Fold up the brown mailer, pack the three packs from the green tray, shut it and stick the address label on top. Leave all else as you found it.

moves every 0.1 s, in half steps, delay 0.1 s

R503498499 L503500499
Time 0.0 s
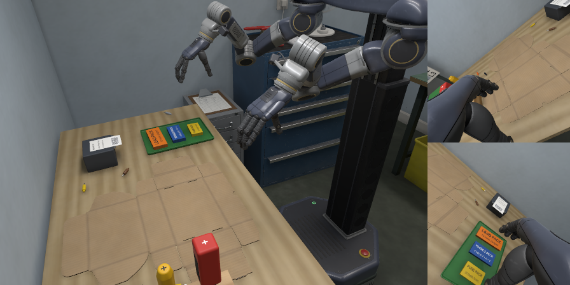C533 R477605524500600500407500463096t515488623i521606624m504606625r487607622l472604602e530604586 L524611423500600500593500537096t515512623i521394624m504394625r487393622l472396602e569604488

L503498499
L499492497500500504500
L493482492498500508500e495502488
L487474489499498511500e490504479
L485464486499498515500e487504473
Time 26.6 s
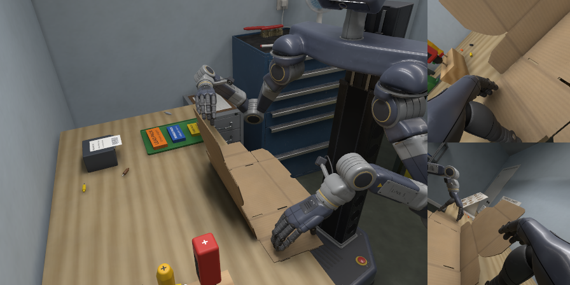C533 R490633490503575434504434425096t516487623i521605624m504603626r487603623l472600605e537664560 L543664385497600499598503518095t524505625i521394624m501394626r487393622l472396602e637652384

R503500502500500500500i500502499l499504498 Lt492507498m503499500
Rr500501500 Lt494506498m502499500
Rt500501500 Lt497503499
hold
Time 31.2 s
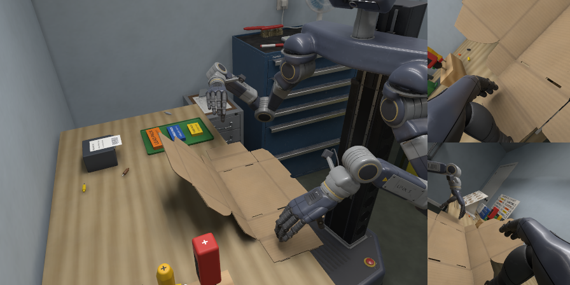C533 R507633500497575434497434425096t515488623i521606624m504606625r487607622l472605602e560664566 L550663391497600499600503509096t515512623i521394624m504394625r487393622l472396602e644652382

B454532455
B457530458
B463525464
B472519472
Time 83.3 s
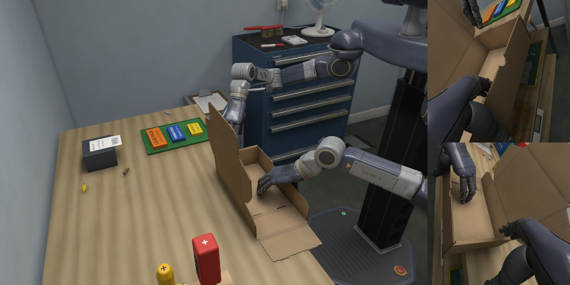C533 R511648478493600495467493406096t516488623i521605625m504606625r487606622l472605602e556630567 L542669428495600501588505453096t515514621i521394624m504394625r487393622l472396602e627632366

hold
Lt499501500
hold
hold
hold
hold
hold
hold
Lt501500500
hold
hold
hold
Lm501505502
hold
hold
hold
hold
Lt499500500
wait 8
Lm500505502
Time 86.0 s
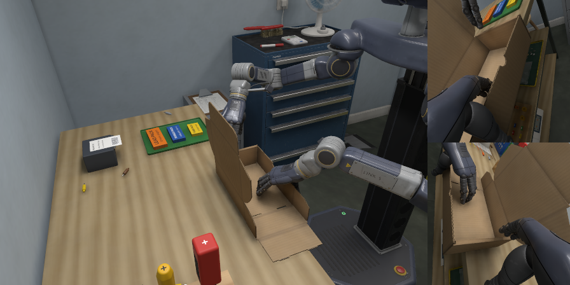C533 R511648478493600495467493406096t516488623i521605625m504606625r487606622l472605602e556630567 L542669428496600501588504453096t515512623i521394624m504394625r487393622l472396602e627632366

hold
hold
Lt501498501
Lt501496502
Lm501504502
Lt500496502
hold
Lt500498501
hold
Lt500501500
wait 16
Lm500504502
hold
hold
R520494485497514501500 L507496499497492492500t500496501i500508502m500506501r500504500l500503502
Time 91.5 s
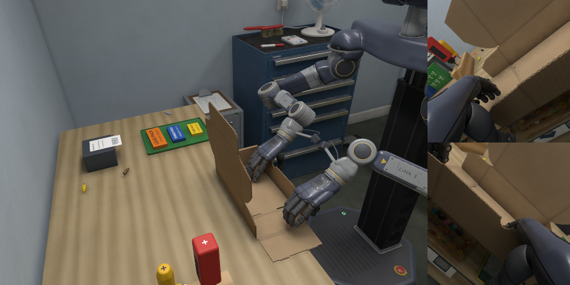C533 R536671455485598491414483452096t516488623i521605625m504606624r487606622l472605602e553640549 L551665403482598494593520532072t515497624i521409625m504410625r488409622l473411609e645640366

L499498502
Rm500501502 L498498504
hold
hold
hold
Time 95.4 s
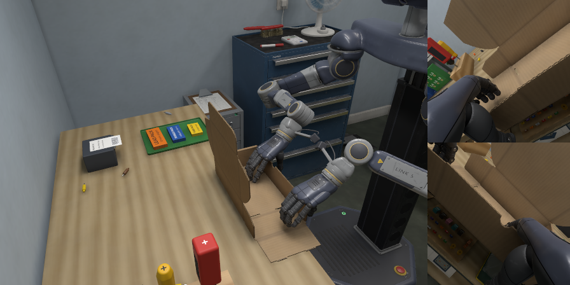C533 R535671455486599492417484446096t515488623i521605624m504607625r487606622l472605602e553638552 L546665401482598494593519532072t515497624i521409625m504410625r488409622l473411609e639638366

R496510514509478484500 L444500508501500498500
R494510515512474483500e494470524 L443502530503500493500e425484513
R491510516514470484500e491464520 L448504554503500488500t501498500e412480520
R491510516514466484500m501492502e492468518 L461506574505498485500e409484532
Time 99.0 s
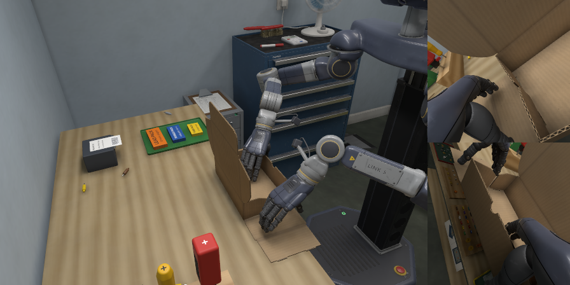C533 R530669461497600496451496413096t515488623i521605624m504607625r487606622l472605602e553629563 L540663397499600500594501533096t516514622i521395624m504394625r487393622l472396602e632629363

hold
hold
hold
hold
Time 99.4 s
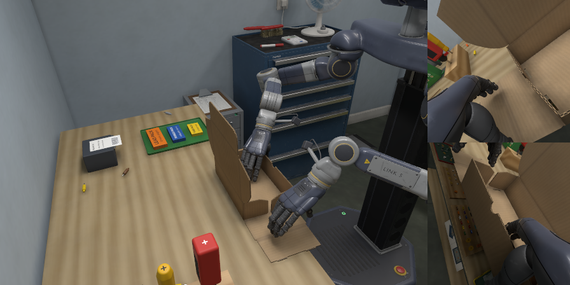C533 R530669461497600497451496413096t515488623i521605624m504607625r487606622l472605602e553628563 L542662394500600500595500533096t515512623i521394624m504394625r487393622l472396602e633629363

hold
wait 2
L506500496511506509500
L515500491522512519500
L518500488525514522500
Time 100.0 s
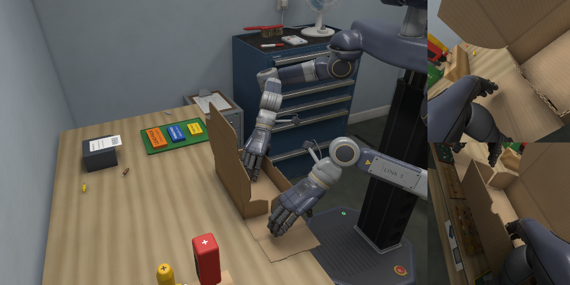C533 R530669461497600496451496413096t515488623i521605624m504607625r487606622l472605602e553628563 L543662394495600506595503530096t515512623i521394624m504393625r487393622l472396602e641634364

L516500488525514522500
L516502488527514523500e573542523
Rm502492503 L516502488526512525500e569540528
L516504488524512526500
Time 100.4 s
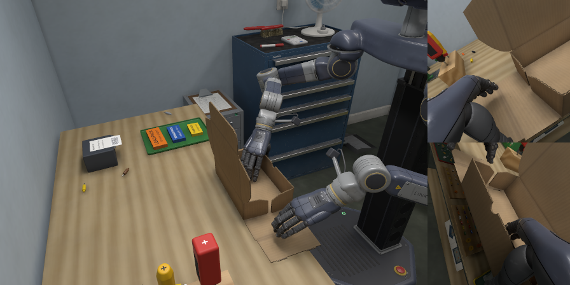C533 R530669461497600497451496413096t515488623i521605624m504607625r487606622l472605602e553628563 L546662392480594526597515521096t515512623i521394624m504393625r487393622l472396602e656643369

L517508486524514524500
L517510486524514524500
L515510485522512525500
L515512485521512527500
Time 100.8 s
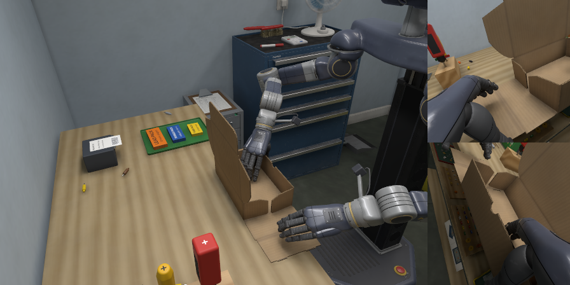C533 R530669461497600496451495413096t515488623i521605624m504606626r487606622l472605602e553628563 L549663390466582545594530516096t515512623i521394624m504393625r487393622l472396602e665653378

Rm502493502 L515514485520512529500
Rm502493501 L515516485520512529500
L513518486519510530500
L507520484519508532500
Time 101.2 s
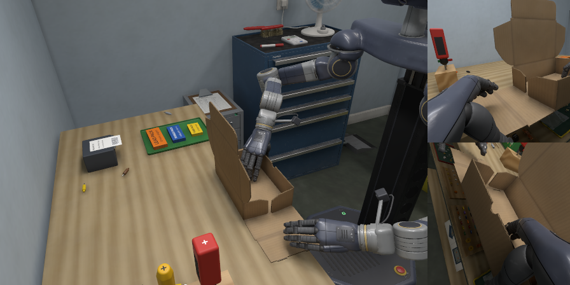C533 R530669461497600496451496413096t515488623i521605624m504606625r487606622l472605602e553628563 L552666387454565560587548514096t515512623i521394624m504394625r487393622l472396602e665664391

L504520482517508531500
L495516481512506532500
L485510478510502533500
L478502480507498534500
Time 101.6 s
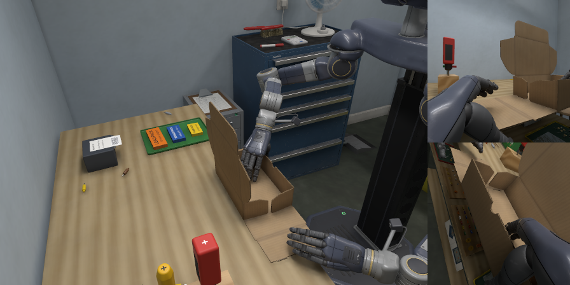C533 R530669461497600497451496413096t515488623i521605624m504606625r487606622l472605602e553628563 L551669383443545569573567517096t515512623i521394624m504393625r487393622l472396602e658668395

L477498483505496533500
L486498492502496521500
L496498498
Rm502493502
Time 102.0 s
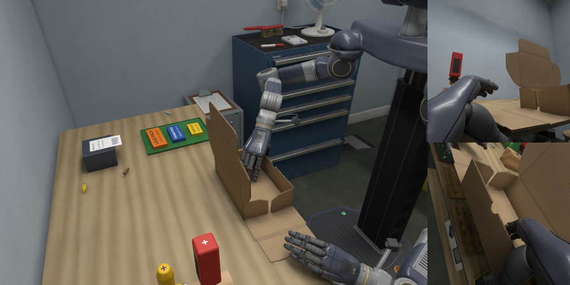C533 R530669461497600497451496413096t515488623i521605624m504606625r487606622l472605602e553628563 L547668380434531569558579520096t515512623i521394624m504393625r487393622l472396602e653668395

L500500500500500500500
hold
hold
hold
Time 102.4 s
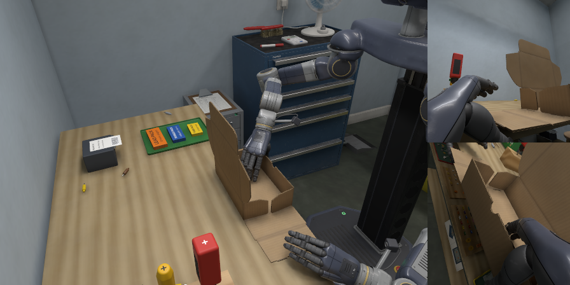C533 R530669461497600497451496413096t516488623i521605624m504607626r487606622l472605602e553628563 L547668379434531569558579520096t515512623i521394624m504393625r487393622l472396602e653668395

Rm502493503
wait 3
Le494504508
Le486510518
L501498503e479512523
Rm502492502 Le479512523
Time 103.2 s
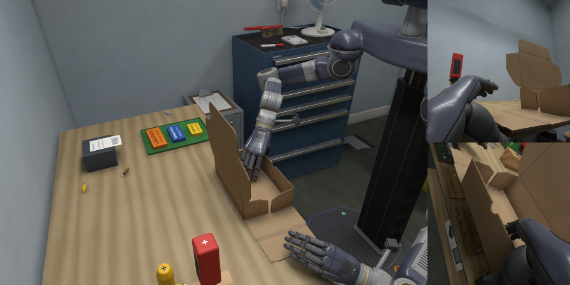C533 R530669461497600496451495413096t515488623i521605624m504606626r487606622l472605602e553628563 L547668379434531569558579520096t515512623i521394624m504393625r487393622l472396602e650670399

Le477510523
Rm502492501 L500500500e478508521
Le479508519
Le479506519
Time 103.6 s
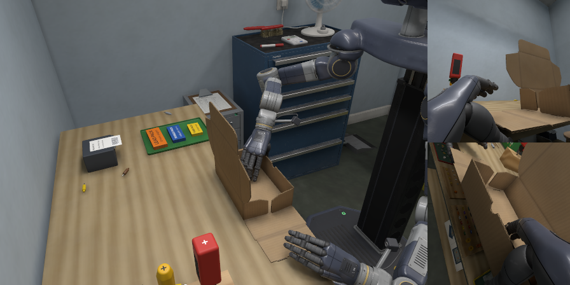C533 R530669461497600496451496413096t515488623i521605624m504606625r487606622l472605602e553628563 L547668380434531569558579520096t515512623i521394624m504393625r487393622l472396602e646672403

Rm502493502 Le480504515
hold
hold
hold
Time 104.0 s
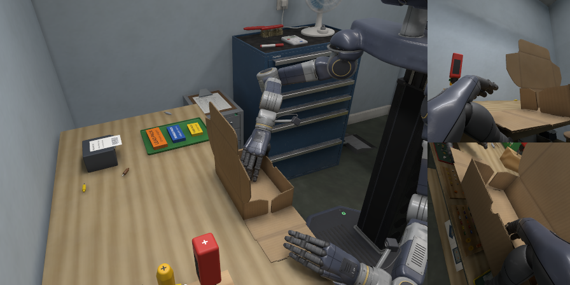C533 R530669461497600497451496413096t515488623i521605624m504607625r487606622l472605602e553628563 L547668380434531569558579520096t515512623i521394624m504393625r487393622l472396602e643672406

hold
hold
hold
hold
hold
hold
hold
hold
Rm502492503
hold
hold
hold
hold
hold
Rm502492502
hold
hold
hold
hold
Rm502492501
hold
hold
hold
Rm501493502
hold
hold
hold
Rm502492503
hold
hold
hold
hold
hold
hold
hold
hold
hold
Rm502492502
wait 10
Rm502493501
hold
hold
hold
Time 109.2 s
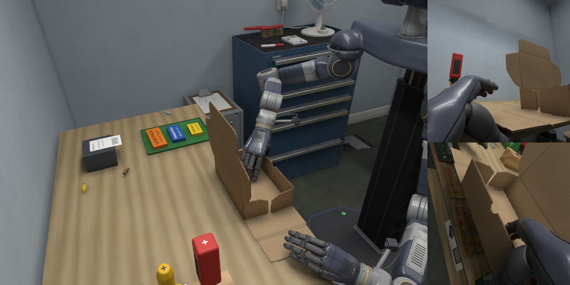C533 R530669461497600497451496413096t516488623i521605624m504607625r487606622l472605602e553628563 L547668380434531569558579520096t515512623i521394624m504393625r487393622l472396602e643672405

hold
Rm502492503
hold
hold
hold
Rm501492502
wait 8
Rm502492502
hold
hold
hold
hold
hold
hold
L496462498510512498500
L492426494518522495500
L482428496518514484500
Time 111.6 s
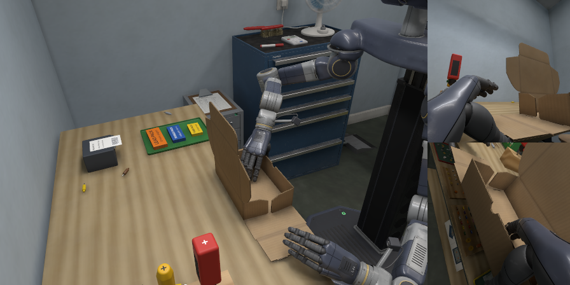C533 R530669461497600497451496413096t515488623i521605624m504606625r487606622l472605602e553628563 L546660379441527576561576520096t515513623i521394624m504394625r487393622l472396602e641670401

L471446501515504472500
Rm502493503 L465458504513500466500
L461466505511500465500t500498501
L456474505511502465500
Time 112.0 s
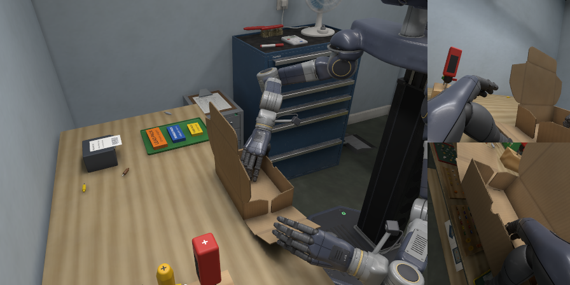C533 R530669461497600496451496413096t516488623i521605624m504606626r487606622l472605602e553628563 L539650380450532580578557526096t514514622i521394624m504394625r487393622l472396602e639667395

Rm502493502 L455480504511504465500
L457490503511506465500t502497501
L459496504510506467500
L461500505508506466500
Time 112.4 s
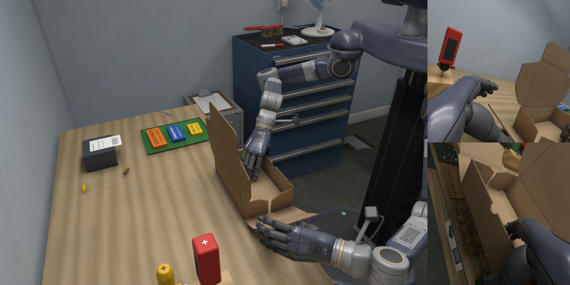C533 R530669461497600496451495413096t515488623i521605624m504606626r487606622l472605602e553628563 L530648380463537585591532526096t514513623i521394624m504394625r487393622l472396602e632660386

L463502504508508466500
Rm502493501 L468506508508510466500e463450464
L469506515506512466500t502498501
L471506531503514469500t502498501
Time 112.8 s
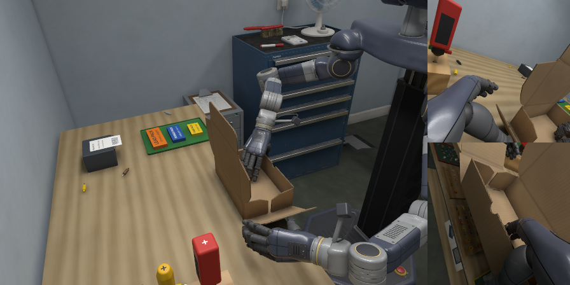C533 R530669461497600497451496413096t516488623i521605624m504606625r487606622l472605602e553628563 L523649382480539590598506519096t515512623i521394624m504394625r487393622l472396602e624649379

L471506551504518471500
L471510566506518472500
L470512572508516473500
Rm502494502 L481512564509510474500
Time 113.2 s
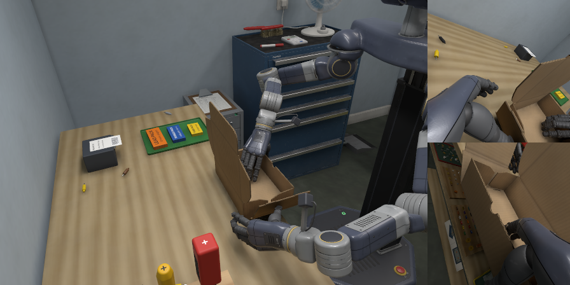C533 R530669461497600497451496413096t516488623i521605624m504606625r487606622l472605602e553628563 L517651395501536593599484505096t515512623i521394624m504394625r487393622l472396602e613641379

L493510551510502476500
L509504534506494481500
L518498523504488486500
Rm502493503 L521494518500482489500e543530493
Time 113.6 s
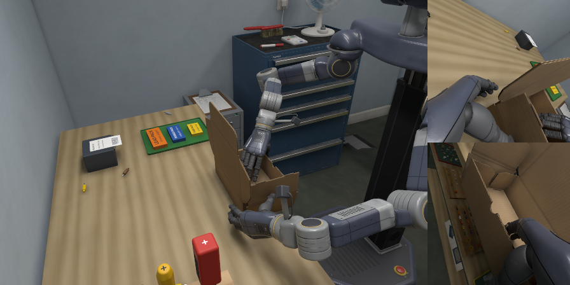C533 R530669461497600497451496413096t516488623i521605624m504607625r487606622l472605602e553628563 L518652404504530595595469506096t516511623i521394624m504394625r487393622l472396602e614644381

L516496518498476490500t501500500e546530494
L512496518497472492500
L505496518496470494500t500501500
L502498516495474498500
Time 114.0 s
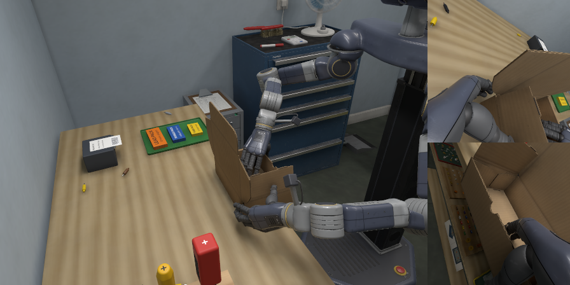C533 R530669461497600497451496413096t515488623i521605624m504607626r487606622l472605602e553628563 L520651407486533593589463526096t515511623i521394624m504394625r487393622l472396602e623651381

L502500516493478501500t501501500
L501504518491480505500
Rm502494501 L501506518490480509500
L503510519488482512500t502500500
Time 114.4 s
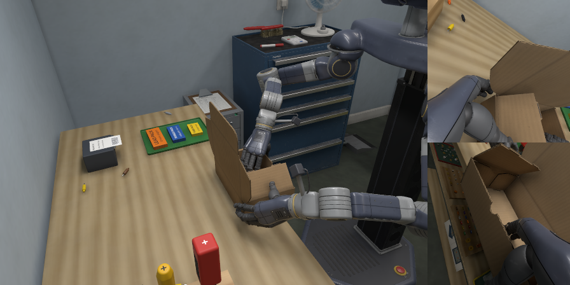C533 R530669461497600497451496413096t515488623i521605624m504606626r487606622l472605602e553628563 L519651409470537588585468542096t515513623i521394624m504394625r487393622l472396602e629656383

L502512516488484517500
L501512513489488519500
L501514512490492518500t499498501e524524524
L500510509493496512500t498497501
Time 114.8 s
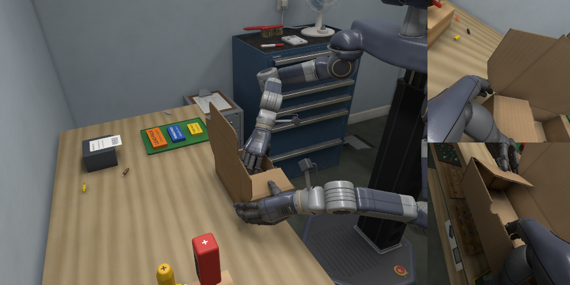C533 R530669461497600497451496413096t516488623i521605624m504606625r487606622l472605602e553628563 L519653411458539582584482552096t519514622i520393624m504394625r487393622l472396602e635662389

Rm501494502 L499506506t496496501i501502501
Lt495496501
Li502502501
Lt494496501
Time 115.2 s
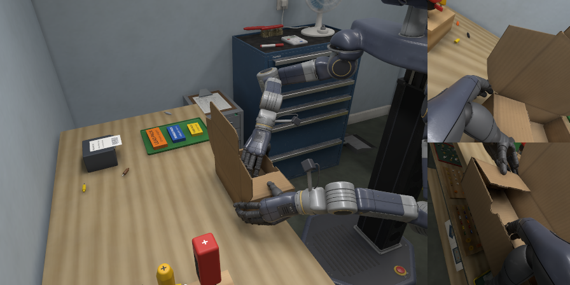C533 R530669461497600497451496413096t516488623i521605624m504606625r487606622l472605602e553628563 L519654411456538581584484553096t518514623i520393624m504394625r487393622l472396602e636663390

Lt494496501i502502501
Lt493496501i502503501
Lt494495501
Rm502494503 L500504504496500500500t494495501
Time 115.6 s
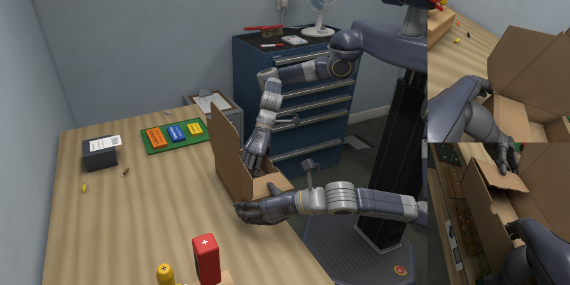C533 R530669461497600497451496413096t516488623i521605624m504606625r487606622l472605602e553628563 L519654411456538581583484553096t516513623i521395624m504394625r487393622l472396602e636663390

L503504503491492496500t494496501
L505504502482482490500
L506504501478476486500
L504506500479474484500
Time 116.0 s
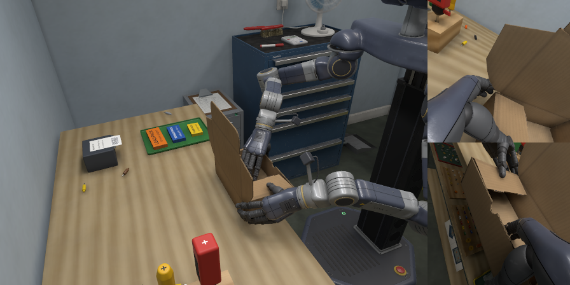C533 R530669461497600496451496413096t516488623i521605624m504607626r487606622l472605602e553628563 L520654411450549571575484564096t513511623i522396625m504394625r487393622l472396602e635663390

L505506498479472482500i499500500
Rm502493501 L506506496479472482500t498498500i499499500
L512504503475478482500
L521504511469486480500t499499500i499499500
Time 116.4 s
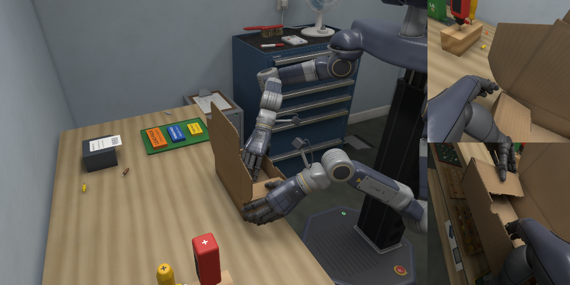C533 R530669461497600496451496413096t516488623i521605624m504607625r487606622l472605602e553628563 L522655410445565552560487579096t513510623i522395624m504394625r487393622l472396602e631662390

L521506516466492483500t499500500e472480485
L517506516464498488500
L510506513463500490500t498501500
L505506509462502492500
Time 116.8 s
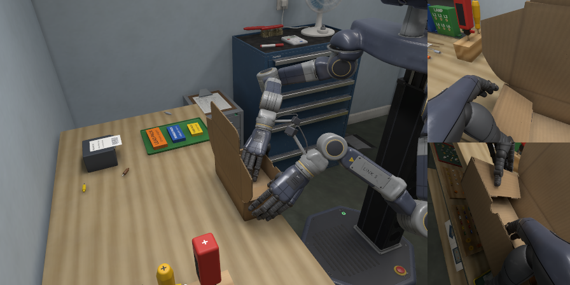C533 R530669461497600497451496413096t516488623i521605624m504607625r487606622l472605602e553628563 L526656413451581531556502583096t516510624i521396625m504394625r487393622l472396602e624658388

L501508507463502490500t497502499
L499510506461500489500t496501499
L498512504462498488500t496501499e463474495
L497512501463498486500e463472495
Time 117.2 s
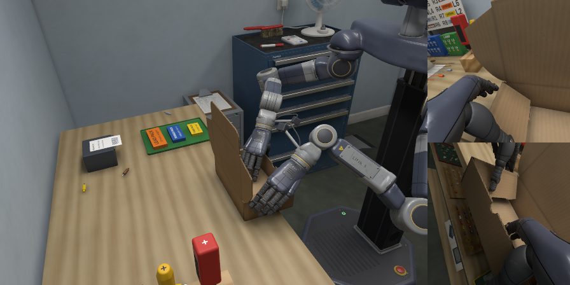C533 R530669461497600497451496413096t516488623i521605624m504607625r487606622l472605602e553628563 L526658414457590507556521580096t515513623i521396625m504394625r487393622l472396602e617653387

L499512497463500486500t496500500e465474500
Rm501492503 L501510498464500487500e469478502
L501510498464502487500t497499500e471478502
L501508498464504487500e476478500
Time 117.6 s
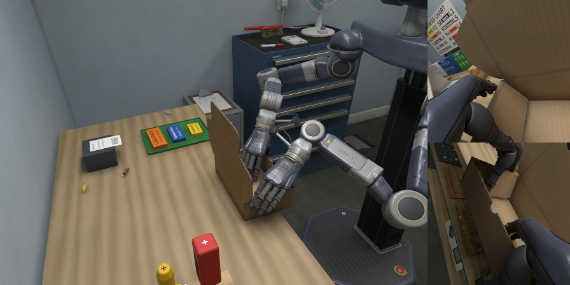C533 R530669461497600496451496413096t515488623i521605624m504607625r487606622l472605602e553628563 L526660413467593482559535572096t514513623i521396625m504394625r487393622l472396602e610648387

L502506495467510486500t498499500e483478495
Rm501492502 L503502493470516483500i501498499
L507500490476520481500t497499500
L507500488478520480500
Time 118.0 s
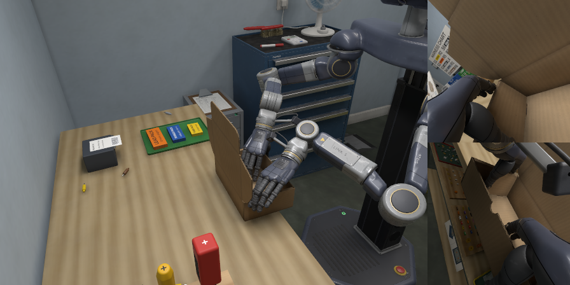C533 R530669461497600496451495413096t515488623i521605624m504607626r487606622l472605602e553628563 L527660411475590465570542557096t524514622i520395624m504394625r487393622l472396602e607643385

L509500489485520480500t488497501
L508498492489518480500t481496501
L505496493493514482500t478496501i504498500
L504498495495512487500t476496501
